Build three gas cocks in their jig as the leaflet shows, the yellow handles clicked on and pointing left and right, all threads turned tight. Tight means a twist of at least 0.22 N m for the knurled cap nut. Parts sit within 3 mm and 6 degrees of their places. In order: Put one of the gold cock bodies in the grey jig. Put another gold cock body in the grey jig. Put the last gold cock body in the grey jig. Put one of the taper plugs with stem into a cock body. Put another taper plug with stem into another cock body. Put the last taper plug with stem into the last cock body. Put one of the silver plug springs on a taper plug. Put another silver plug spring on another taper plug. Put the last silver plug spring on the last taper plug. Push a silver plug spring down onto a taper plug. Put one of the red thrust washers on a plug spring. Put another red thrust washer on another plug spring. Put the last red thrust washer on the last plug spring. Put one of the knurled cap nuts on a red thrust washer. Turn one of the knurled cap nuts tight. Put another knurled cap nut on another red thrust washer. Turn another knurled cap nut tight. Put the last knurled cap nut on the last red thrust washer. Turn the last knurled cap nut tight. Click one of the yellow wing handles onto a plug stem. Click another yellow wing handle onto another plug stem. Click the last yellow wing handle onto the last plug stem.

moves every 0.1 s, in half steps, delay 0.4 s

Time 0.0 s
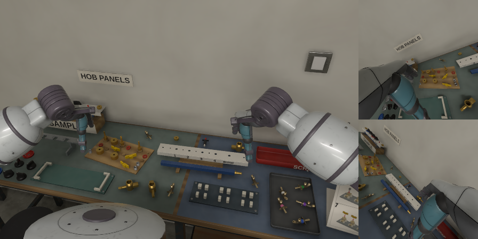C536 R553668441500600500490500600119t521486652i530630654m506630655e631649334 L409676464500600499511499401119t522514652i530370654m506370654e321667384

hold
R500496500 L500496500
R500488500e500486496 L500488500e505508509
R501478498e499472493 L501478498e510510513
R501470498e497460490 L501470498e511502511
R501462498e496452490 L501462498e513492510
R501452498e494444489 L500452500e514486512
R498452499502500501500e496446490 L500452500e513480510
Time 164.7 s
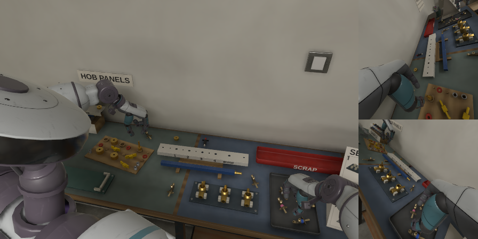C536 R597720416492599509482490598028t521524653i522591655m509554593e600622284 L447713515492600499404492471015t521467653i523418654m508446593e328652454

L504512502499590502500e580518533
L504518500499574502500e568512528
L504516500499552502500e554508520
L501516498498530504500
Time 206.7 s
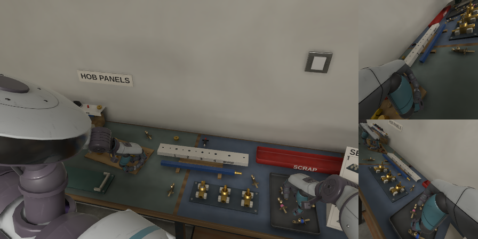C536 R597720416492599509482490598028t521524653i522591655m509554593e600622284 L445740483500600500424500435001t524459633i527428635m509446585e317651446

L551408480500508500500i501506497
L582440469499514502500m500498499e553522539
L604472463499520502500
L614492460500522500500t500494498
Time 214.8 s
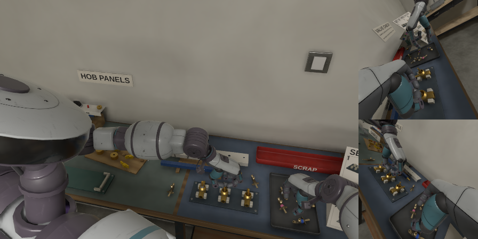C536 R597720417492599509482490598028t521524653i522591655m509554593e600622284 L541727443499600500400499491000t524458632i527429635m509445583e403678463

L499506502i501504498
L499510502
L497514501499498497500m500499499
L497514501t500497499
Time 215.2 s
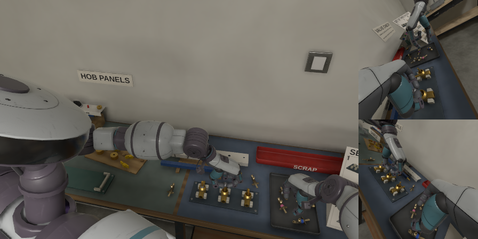C536 R597720416492599509482490598028t521524653i522591655m509554593e600622284 L540727443499600500400499491000t525457633i527429635m509445581e403678463

L499514502i500502499
L500512500t499499500i499500501
L500514500t499499500i500500501m500501501
L499512502i500501501m500501502
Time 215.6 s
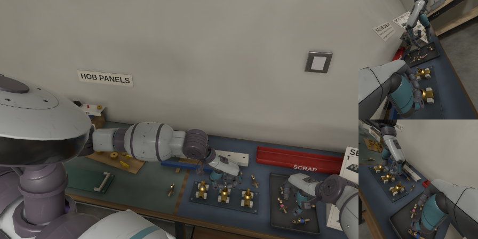C536 R597720416492599509482490598028t521524653i522591655m509554593e600622284 L540729443500600500401500490000t525457633i528432634m509445581e403679463

L499510502t499498500
L499508502t500498499i500502500
L499500502t500497499m500500499
Li500502499m500499498
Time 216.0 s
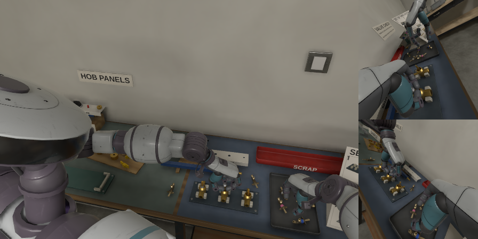C536 R597720416492599509482490598028t521524653i522591655m509554593e600622284 L540732443501600500401500490000t525455633i528432634m509445581e402681462

Lt500496499i500503499
Lm500499498
hold
hold
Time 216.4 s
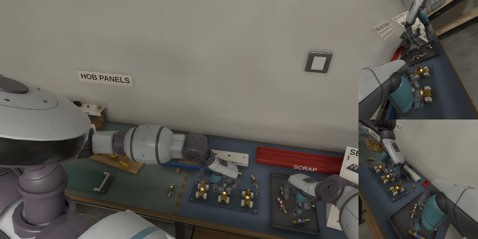C536 R597720416492599509482490598028t521524653i522591655m509554593e600622284 L540732443501600500401501490000t524455633i528433635m509445582e402681462

hold
Lt500500499i500498500m500501503
Lt500507501i499490501m500502509
Lt500511502i498486501m500500510
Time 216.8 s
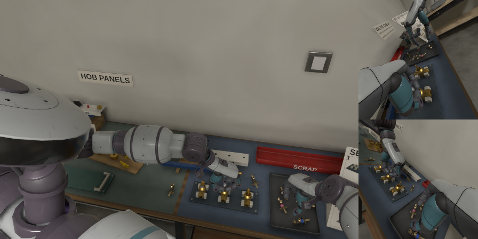C536 R597720416492599509482490598028t521524653i522591655m509554593e600622284 L540732443501600500401501490000t524454633i528434634m509444579e402681462

L499500502t500511502i498486501m500500510
Lt500507500i499493500m500500507
Lt500504499
Lt500500499m500500501
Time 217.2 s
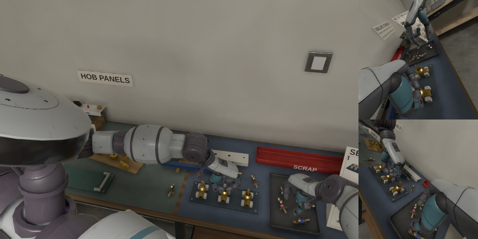C536 R597720416492599509482490598028t521524653i522591655m509554593e600622284 L540732443501600500401501490000t524457633i527428635m509446585e402681462

hold
hold
L500492500
L500468500
L497440503
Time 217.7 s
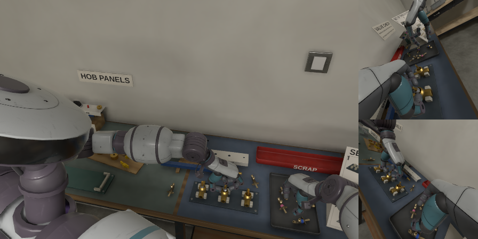C536 R597720416492599509482490598028t521524653i522591655m509554593e600622284 L540732444501600500401501490014t524466633i526419635m509445593e402681462

L479416509500496500500
L456410519500494500500
L423436535500490500500e429462521
L399472547499486502500e400470513
L385496554499484502500e384478504
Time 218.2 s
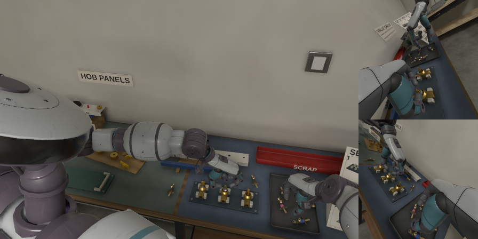C536 R597720417492599509482490598028t521524653i522591655m509554593e600622284 L540726444501600500401501490013t524465633i526419635m509445593e402679463

L385498554499482502500e380480496
L386502552499482502500e379476489
L387500553500484500500e381470484
L386500552500484500500e381466479
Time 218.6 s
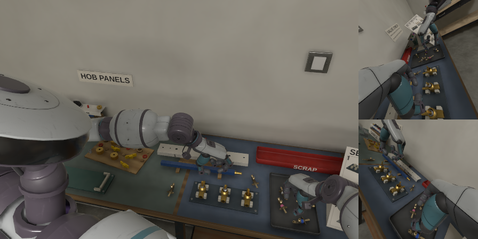C536 R597720416492599509482490598028t521524653i522591655m509554593e600622284 L526713450501600500402501483013t524465633i526419635m509445593e388672467

L386502552499484502500e385464474
L385500554499482502500e391458470
L387500555499482502500e393450467
L386504551499484502500
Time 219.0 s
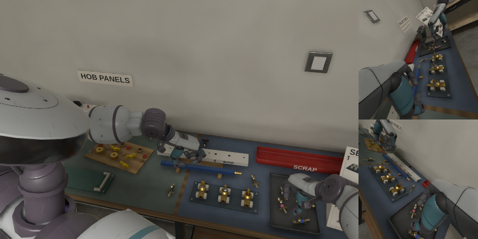C536 R597719417492599509482489598028t521524653i522591655m509554593e600622284 L502712461501600501404501471013t524465633i526419635m509445593e363666465

L387500553500484500500
L386500552500484500500
L386502552499484502500
L386500552499482502500
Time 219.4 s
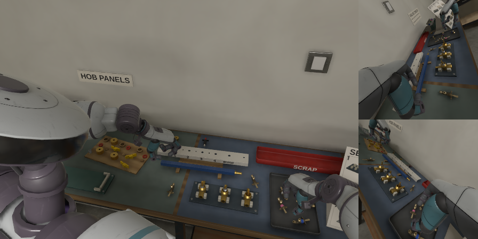C536 R597720416492599509482490598028t521524653i522591655m509554593e600622284 L478712472500600500409501459013t524465633i526419635m509445593e339658458

L387500553500482500500
L387500553500484500500
L386500552499484502500
L386500552499484502500
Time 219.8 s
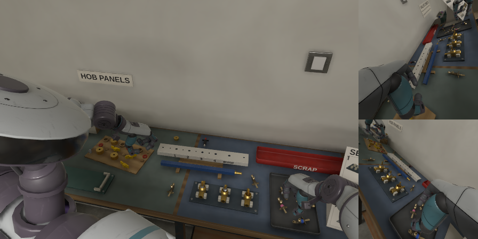C536 R597720416492599509482490598028t521524653i522591655m509554593e600622284 L454712482500600501414501449013t524465633i526419635m509445593e319646449

L386502552500482500500
L386502552500482500500
L386500552500484500500
L387504553499484502500e474456463
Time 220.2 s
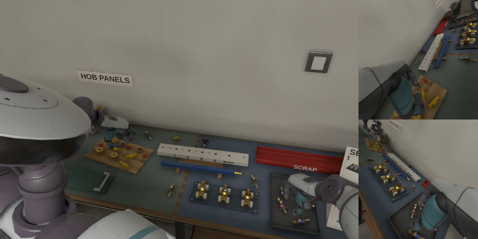C536 R597720416492599509482490598028t521524653i522591655m509554593e600622284 L430712493500600500421500439013t524465633i526419635m509445593e305632438

L393516551499484502500e480470470
L414550540500486500500
L439580527502490501500
L471590514
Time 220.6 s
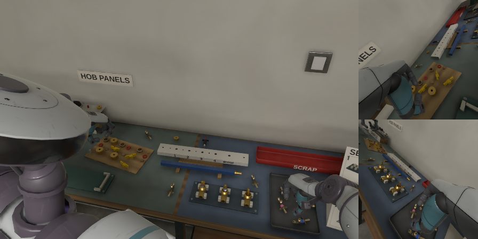C536 R597720416492599509482490598028t521524653i522591655m509554593e600622284 L406712504500600500429501429013t524465633i526419635m509445593e296619428

L493572506
L502546501
L501524498
L501508498
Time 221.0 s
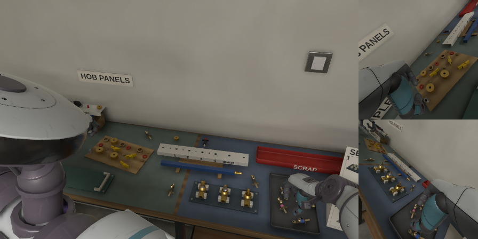C536 R597720416492599509482490598028t521524653i522591655m509554593e600622284 L387721512500600500436500423013t524465633i526419635m509445593e294616425

hold
hold
L500502500
L500514500
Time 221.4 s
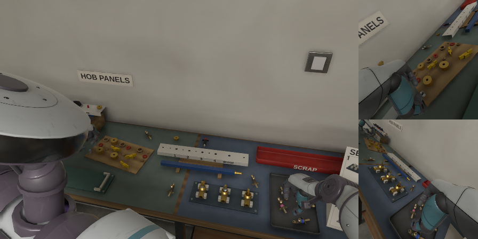C536 R597720417492599509482490598028t521524653i522591655m509554593e600622284 L386732513500600501437500422013t524465633i526419635m509445593e296620428

L500528500498500499500
L500536500
L499534502
L500526500
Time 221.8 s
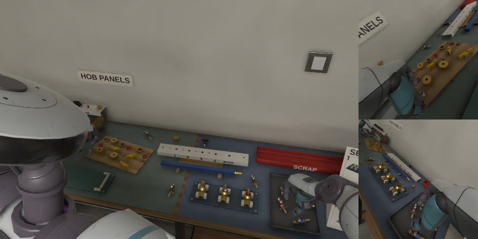C536 R597720416492599509482490598028t521524653i522591655m509554593e600622284 L386732513500600501437500422013t524465633i526419635m509445593e296620428

L500514500
hold
L500500500
hold
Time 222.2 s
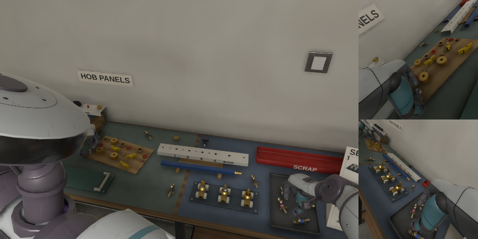C536 R597720417492599509482490598028t521524653i522591655m509554593e600622284 L386739513500600500437500422013t524465633i526419635m509445593e297624430

hold
Lt500497500i500503500
Lt500495500i500505500
hold
Li501505500
Li501505500
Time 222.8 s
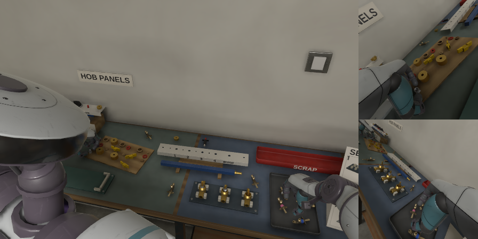C536 R597720416492599509482490598028t521524653i522591655m509554593e600622284 L386740513500600500437500422013t524465633i526419635m509445593e298625430

Lt500499500i501505500
Lt500497500i500505500
Lt500500499i500500499
Lt500498498i500502498m500500498
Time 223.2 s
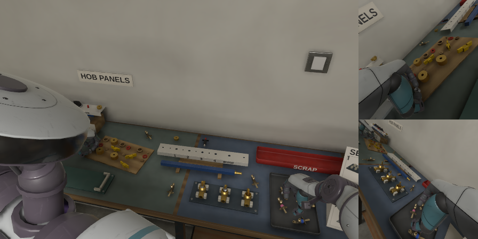C536 R597720416492599509482490598028t521524653i522591655m509554593e600622284 L386740513500600500437500422006t524460633i527424635m509445593e298624430

Lt501496497i501503497m500501496
Li501504498
Lt501495499i501505499m500500496
L500498500m500500496
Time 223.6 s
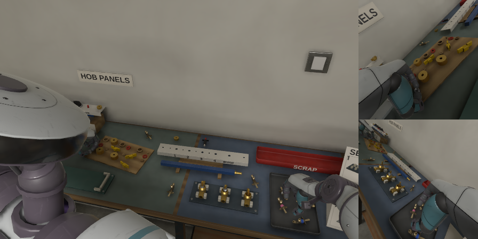C536 R597720416492599509482490598028t521524653i522591655m509554593e600622284 L386740513500600500437500422004t524460634i527427635m509445593e298624430

L500492500m500500496
L500476500t500495498i500506498m500500496
L500452500t500494498m500500496
L502422501
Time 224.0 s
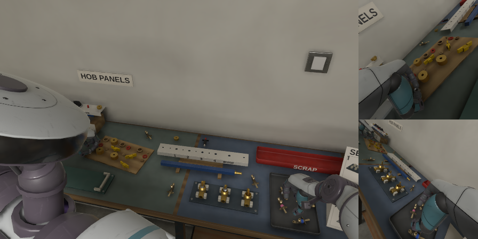C536 R597720416492599509482490598028t521524653i522591655m509554593e600622284 L386740513500600500437500422002t524459632i527428635m509446588e298624430

L505394498500502500500i501505497m500500496
L524392488500504500500
L560414475500508500500
L593450463497512501500m500498498
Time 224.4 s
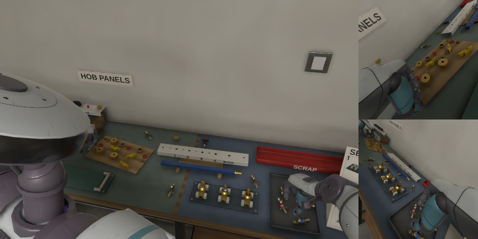C536 R597720417492599509482490598028t521524653i522591655m509554593e600622284 L386733513500600500437500422002t524459633i527428636m509446583e297622429

L611478457497514501500
L619496453500516500500
L620500450501516498500
L618500449501516498500
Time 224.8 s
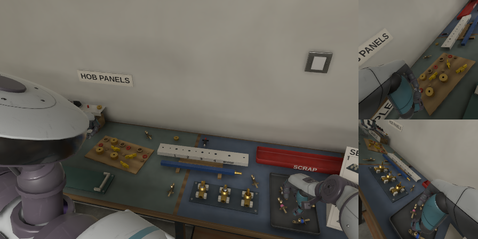C536 R597720416492599509482490598028t521524653i522591655m509554593e600622284 L394714509500600501434501425002t524459633i527428635m509446580e294615425

L618498449500516500500
L620500450500516500500e558566554
L619500452500516500500e566564555
L619500452500516500500e572564556
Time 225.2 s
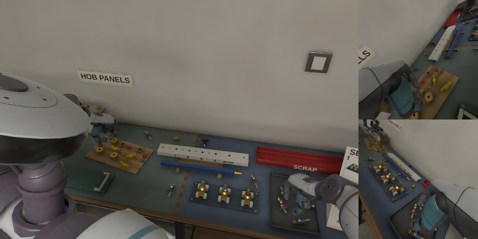C536 R597720417492599509482490598028t521524653i522591655m509554593e600622284 L419713500500600500426500433003t524459633i527428635m509444578e300625433

L619498452498514499500e578562553
L618500449501514498500e585564550
L617498451501516498500
L618502449500516500500
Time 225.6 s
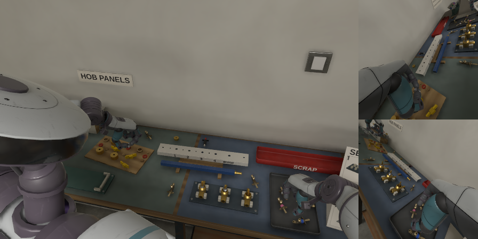C536 R597720416492599509482490598028t521524653i522591655m509554593e600622284 L444713490499600500419500442003t524459633i527428635m509444578e311639444

L617500451500516500500
L618500449500516500500e610548538
L617498451501516498500e614540534
L618498449501514498500e616538528
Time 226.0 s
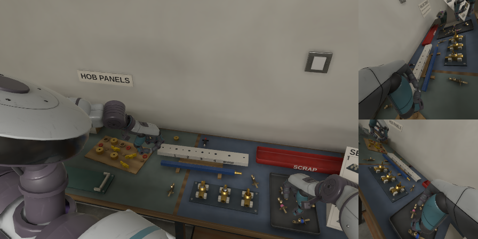C536 R597720416492599509482490598028t521524653i522591655m509554593e600622284 L468713480500600500413500451003t524459633i527428635m509444578e329652454

L617500451501514498500e618536523
L618500449500516500500e621532517
L617500451500516500500e623526511
L618498449501516498500e623520507
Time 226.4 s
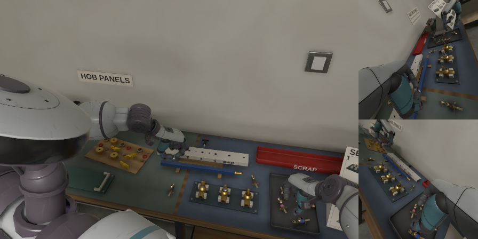C536 R597720417492599509482490598028t521524653i522591655m509554593e600622284 L493712470500600500408500461003t524459633i527428635m509444578e352663463

L617500451501514498500e620516502
L617500451500514500500
L617498451501516498500
L616504448501516498500
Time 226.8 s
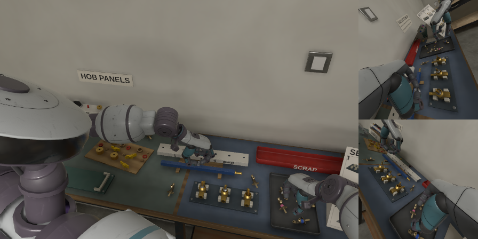C536 R597720417493599509482490598028t521524653i522591655m509554593e600622284 L518713460499600500404499472003t524459633i527428635m509444578e377669467

L616510450501514498500e617504479
L599518459501512498500
L565534473501508498500
L531542487501504498500
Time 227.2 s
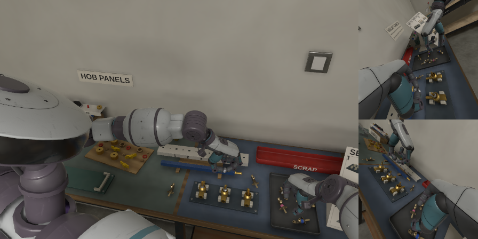C536 R597720416492599509482490598028t521524653i522591655m509554593e600622284 L543713449499600500401499483003t524459633i527428635m509444578e403672466

L510532497501502498500
L502516501
L499508502
L500504500
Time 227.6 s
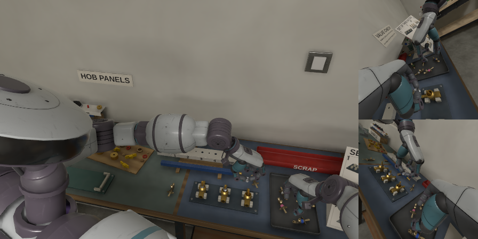C536 R597720416492599509482490598028t521524653i522591655m509554593e600622284 L561718442499600500400499490003t524459633i527428635m509444578e423674462

hold
hold
hold
L499502491
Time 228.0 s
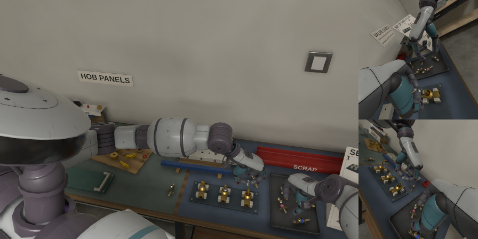C536 R597720417492599509482490598028t521524653i522591655m509554593e600622284 L561721442500600500400500491003t524459633i527428635m509444578e424676460

L501506483
L502508479t502495498i501506497
L504508484
L502506490
hold
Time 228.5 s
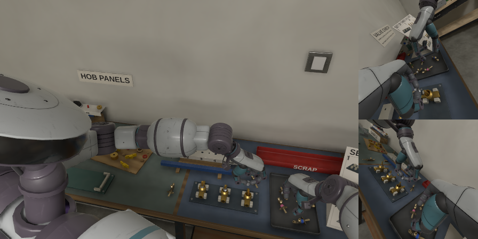C536 R597720417492599509482490598028t521524653i522591655m509554593e600622284 L562721441500600500400500491003t524459633i527428635m509444578e424676460

L500502500
hold
L500502500
hold
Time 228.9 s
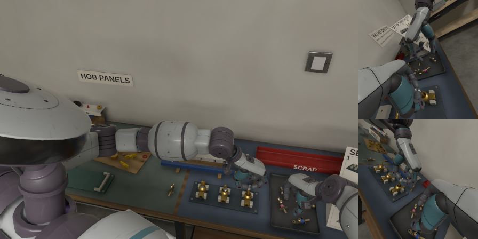C536 R597720416492599509482490598028t521524653i522591655m509554593e600622284 L562723438500600500400500491003t525459633i527428635m509444578e425678459

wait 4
L500504500
L500508500
L500512500
L500512500
L500512500
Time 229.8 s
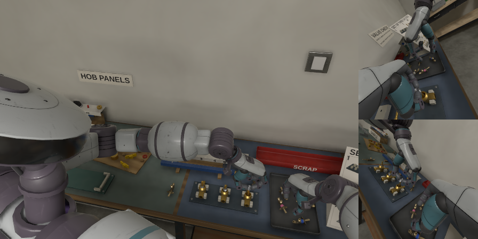C536 R597720416492599509482490598028t521524653i522591655m509554593e600622284 L562723438500600500400500491003t525459633i527428635m509444578e425678459

L500512500
L500512500
L500512500
L500512500t500495499
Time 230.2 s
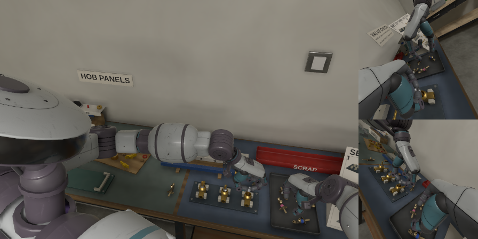C536 R597720416492599509482490598028t521524653i522591655m509554593e600622284 L562726438500600500400500491003t525459633i527428635m509444578e425679459

L500498500
hold
hold
hold
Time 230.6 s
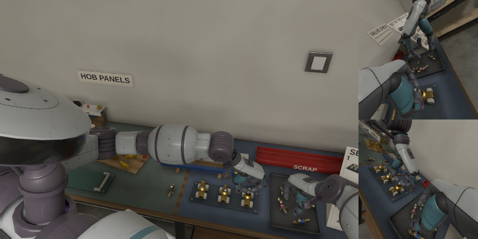C536 R597720416492599509482490598028t521524653i522591655m509554593e600622284 L562728438500600500400500491003t525459633i527428635m509444578e425680458

hold
hold
L500502500
L500506500
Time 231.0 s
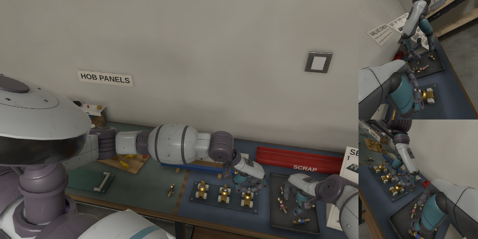C536 R597720416492599509482490598028t521524653i522591655m509554593e600622284 L562727438500600500400500491003t524459633i527428635m509444578e425680458

L500510500
L502512501
L502514501
L500514500
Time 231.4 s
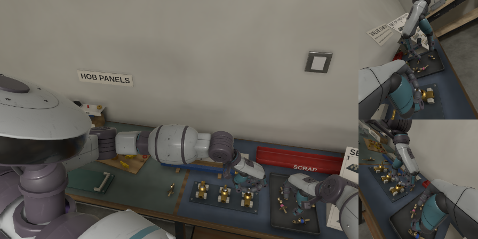C536 R597720416492599509482490598028t521524653i522591655m509554593e600622284 L562728438500600500400500491003t524459634i527428635m509444578e425680458

L500512500
L499512502
L500512500
L500508500
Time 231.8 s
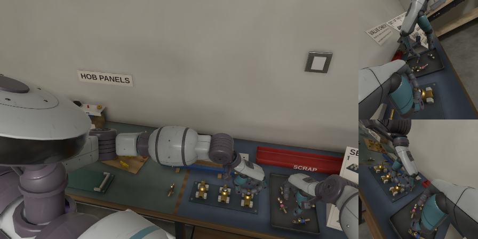C536 R597720416492599509482490598028t521524653i522591655m509554593e600622284 L562730438500600500400500491003t524459634i527428635m509444578e425681457

L500500500
hold
hold
hold
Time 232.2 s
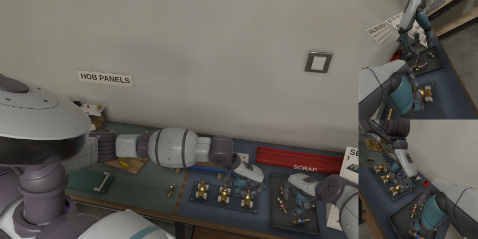C536 R597720416492599509482490598028t521524653i522591655m509554593e600622284 L562732438500600500400500491003t524459633i527429635m509444578e425682457

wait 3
Lt500497499i500503499
Lt500501500i500500501
Li500499500
Lt500501500
Lt500501500i500498500
Lt500502500i500498500
Lt500505500i499493500m500500502
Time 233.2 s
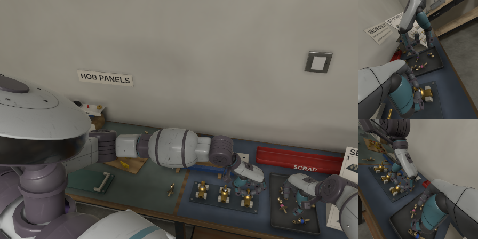C536 R597720416492599509482490598028t521524653i522591655m509554593e600622284 L562732438500600500400500491004t524460634i527428635m509444578e425682457

Lt500507501i498490500m500501507
Lt500507500i499493500m500502509
Lt500502500m500502509
Lt500498499i500501500m500500507
